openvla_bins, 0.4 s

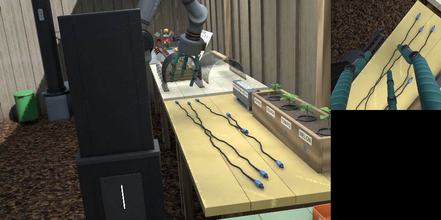R 74 -138 1661, -20 83 52, 7 -51 85, 87. Base. Camera 526, -9 -96 -28

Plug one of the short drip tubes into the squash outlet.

173 153 121 182 115 127 59 128 128 128
